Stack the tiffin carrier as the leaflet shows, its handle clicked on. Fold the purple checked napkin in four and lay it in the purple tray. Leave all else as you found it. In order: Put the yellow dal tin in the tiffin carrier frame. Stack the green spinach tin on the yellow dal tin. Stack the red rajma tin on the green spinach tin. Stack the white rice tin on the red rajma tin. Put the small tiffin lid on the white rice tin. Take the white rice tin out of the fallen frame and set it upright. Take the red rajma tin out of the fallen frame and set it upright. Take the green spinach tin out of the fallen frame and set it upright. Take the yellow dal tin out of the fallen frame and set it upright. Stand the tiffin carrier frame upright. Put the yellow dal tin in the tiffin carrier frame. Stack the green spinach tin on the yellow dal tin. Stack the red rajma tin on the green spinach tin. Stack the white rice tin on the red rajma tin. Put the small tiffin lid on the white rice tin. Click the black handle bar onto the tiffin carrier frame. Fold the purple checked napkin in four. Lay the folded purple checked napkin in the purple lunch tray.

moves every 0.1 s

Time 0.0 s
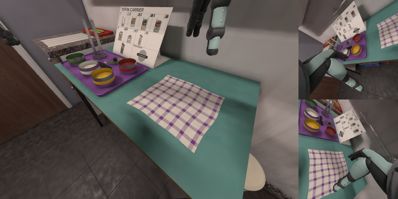C544 R522510297500600500503500600081t513490603i518589604m503590605e590492257 L435511290500600500497500400080t513510603i518411604m503410605e381508236

R501499499 L501498499
L501499499
hold
R501500499e501499502 Le499496498
Re502496501 L501499499e498492495
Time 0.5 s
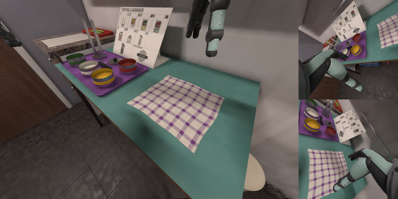C544 R522512298500600500503500600081t513490603i518589604m503590605e590493257 L435512291500600500497500400080t513510603i518411604m503410605e381509236

Re502495501 Le498490493
Re502495501 Le497490493
Re502493500 Le497487493
R500500500e502491500 Le497485491
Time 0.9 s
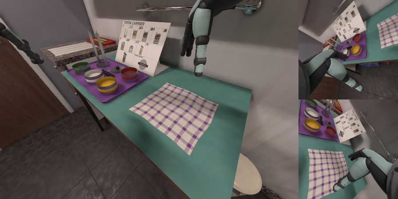C541 R522521303500600500503500600081t513490603i518589604m503590605e591498261 L436521296500600500497500400080t513510603i518411604m503410605e380513237

Re502491500 L501500499e497483490
Re503490499 Le497481490
R501500500e503489498 Le498479490
Re502489498 Le498478490
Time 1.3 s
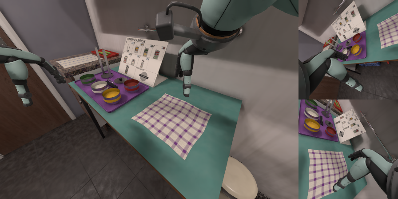C537 R523534310500600500503500600081t513490603i518589604m503590605e593506267 L436534304500600500497500400080t513510603i518411604m503410605e379517239

Re502489498 Le499478491
Re501489498 Le499478492
Re501489498 Le499479494
Re501488497 Le500477494
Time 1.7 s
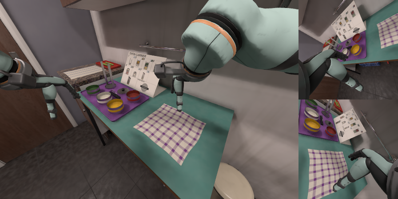C534 R523548318500600500503500600081t513490603i518589604m503590605e594513274 L436548312500600500497500400080t513510603i518411604m503410605e378521243

R501499498e501489497 L500499498e500478495
Re500489497 Le500478496
Re499488497 L501498499e501476497
Re499488497 Le502476498
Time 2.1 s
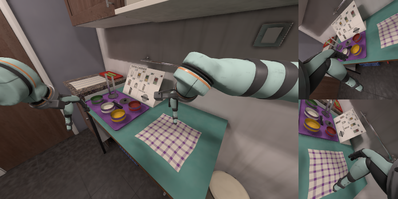C530 R523561326500600500503500600081t513490603i518589604m503590605e594521280 L436562320500600500496500400080t513510603i518411604m503410605e378524248

R501499499e499489497 Le502478499
Re499490497 Le502480500
Re499491498 Le502481500
R501498499e499492498 L501497499e502484501
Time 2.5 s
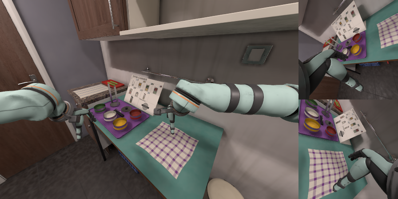C527 R523573333500600500503500600081t513490603i518589604m503590605e594528285 L437574327500600500496500400080t513510603i518411604m503410605e379527254

Re499493498 L501497498e501487501
R501498499e499495499 Le501490501
Re499496499 Le502491502
Re499497499 Le501493502
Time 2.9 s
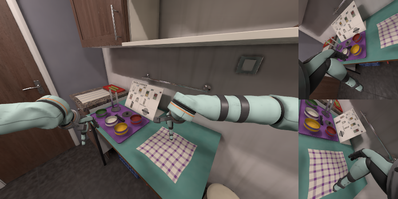C525 R524581337500600500503500600081t513490603i518589604m503590605e594532289 L437581331500600500496500400080t513510603i518411604m503410605e380529258

L500497499
R500497498
hold
hold
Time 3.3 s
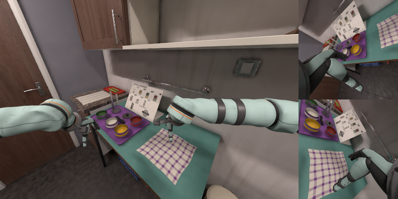C525 R523582338500600499503500600081t513490603i518589604m503590605e594533290 L437583332500600500497500400080t513510603i518411604m503410605e380530259

R501497499
hold
hold
B501502498
B503507494
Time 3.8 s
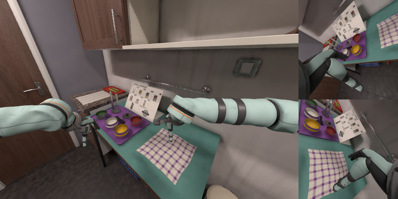C525 R523582338500600500503500600081t513490603i518589604m503590605e593533290 L437582332500600500497500400080t513510603i518411604m503410605e379530259

B506515487
B509523480
B513530474
B516537468
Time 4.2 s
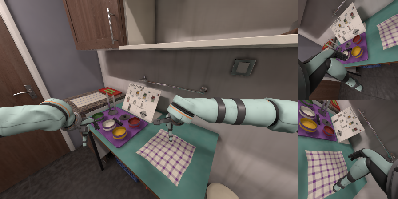C525 R523582339500600500503500600081t513490603i518589604m503590605e593533290 L436582332499600500497500400080t513510603i518411604m503410605e379530260

B519543462
B521549457
B523553453
B525556450
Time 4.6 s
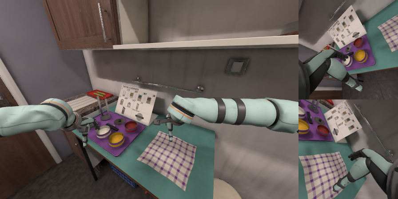C525 R523582339500600500503500600081t513490603i518589604m503590605e593533290 L437582332499600500497500400080t513510603i518411604m503410605e379530260

B527559448
B528561446
B528562445
B528563445
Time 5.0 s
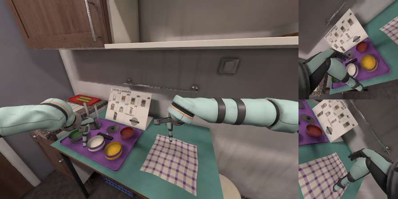C525 R524582339500600500503500600081t513490603i518589604m503590605e594533290 L437583332500600500497500400080t513510603i518411604m503410605e380530260

B528561446
B527559447
B525556450
B523552454
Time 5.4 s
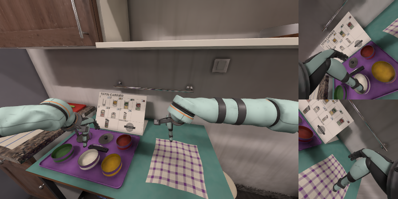C525 R524582338500600500503500600081t513490603i518589604m503590605e595533289 L437583332500600500497500400080t513510603i518411604m503410605e380530259

B521548458
B519542462
B516536468
B513530474
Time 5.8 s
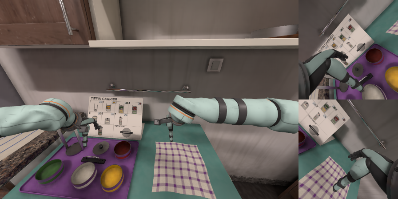C525 R524582338500600500503500600081t513490603i518589604m503590605e595533289 L437583332500600500497500400080t513510603i518411604m503410605e381530259

B509523481
B506515487
B503506494
hold
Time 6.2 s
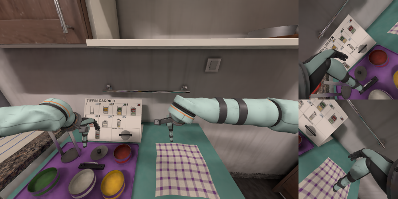C525 R524582338500600500503500600081t513490603i518589604m503590605e596533289 L438583331500600500496500400080t513510603i518411604m503410605e381530259

hold
hold
hold
hold
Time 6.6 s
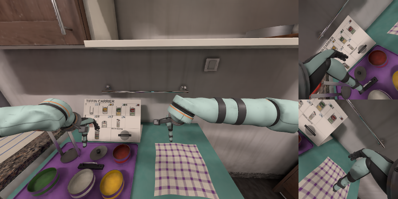C525 R523582338500600500503500600081t513490603i518589604m503590605e593533290 L437582332499600500497500400080t513510603i518411604m503410605e379530259

Lt500502499i500498499
Lt500507497i500491496m500495498
Lt498514492i500485491m500487492
Lt499517489i500483489m500485490
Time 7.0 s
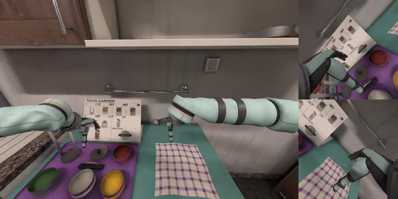C525 R523582338500600500503500600081t513490603i518589604m503590605e594533289 L437582332500600500497500400080t512517600i518404601m503406603e380530259

Lt498514490i500486489m500485489
Lt499508492i500490491
Lm500494495
hold
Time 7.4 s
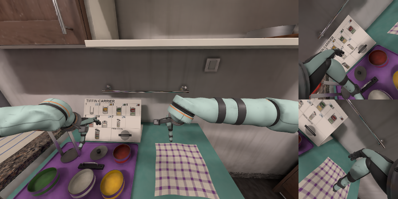C525 R524582338500600500503500600081t513490603i518589604m503590605e594533289 L437582332500600500497500400080t511530590i518391591m503391592e380530259

Lt502501499
L502499498
L505503498500502502500
L509510496499505504500e503507511
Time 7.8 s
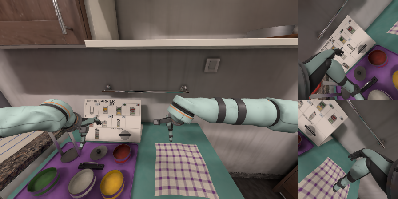C525 R524582338500600500503500600081t513490603i518589604m503590605e594533289 L438583332498600500495500400080t512531589i518390590m503390591e380530260

L513517494498507505500e504514516
L518524492497509506500e505518520
L522529489497511506500e506526523
L525531486498513506500
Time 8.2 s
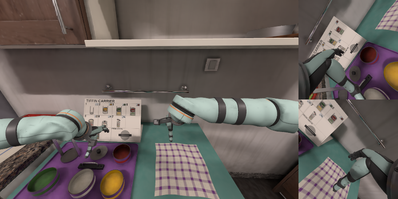C525 R524582338500600500503500600081t513490603i518589604m503590605e594533289 L445594328489599497482495402080t513531589i518390590m503390591e382538268

L527533482498513504500e505541520
L527532480499512501500e504557516
L524529479500510498500e504560508
L521526479500507496500e503560500
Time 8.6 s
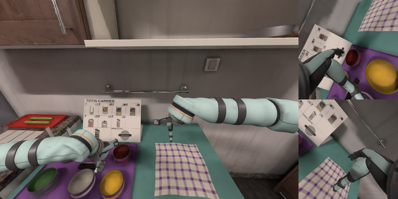C525 R523582338500600500503500600081t513490603i518589604m503590605e594533289 L456609320486599497465493407080t513531589i518390590m503390591e383559274

L516522480500503495500e503559493
L509517482501500494500e503557485
L503513485502498494500e502551479
L498511488501496495500e503544477
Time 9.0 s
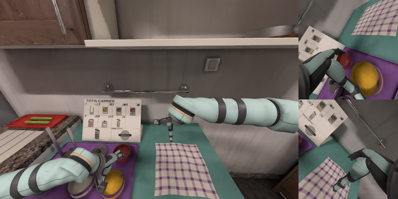C525 R523582338500600500503500600081t513490603i518589604m503590605e594533289 L461617313495600499463497407080t513531589i518390590m503390591e384584268

L495508490501494496500e503535478
R501499499 L495506493501494497500e503526482
L496503495e502517488
L498501497500498500500e502508495
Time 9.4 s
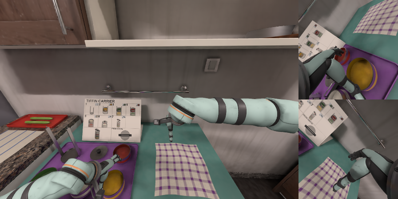C525 R524582338500600500503500600081t513490603i518589604m503590605e594533289 L459620311500600500470500405080t513531589i518390590m503390591e385596260

L500500498500499500500
hold
hold
hold
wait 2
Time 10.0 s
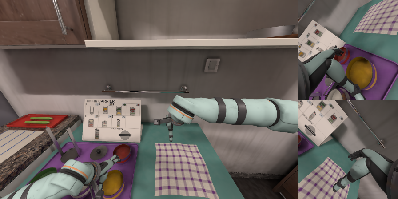C525 R524582338500600500503500600081t513490603i518589604m503590605e594533289 L458621310500600500470500404080t513531589i518390590m503390591e385596259

L501497499
hold
hold
hold
L501504498
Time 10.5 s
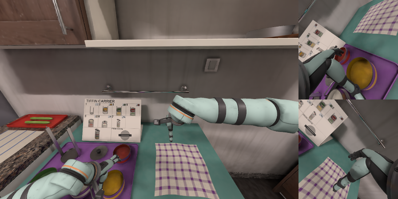C525 R524582338500600500503500600081t513490603i518589604m503590605e594533289 L458620310500600500470500404080t513531589i518390590m503390591e385596260

L501511498t500498502i500504503m500502502
L501516499t500496504i500507505m500505504
L501519499t500493506m500507506
L500517499t500493506i500506504m500505504
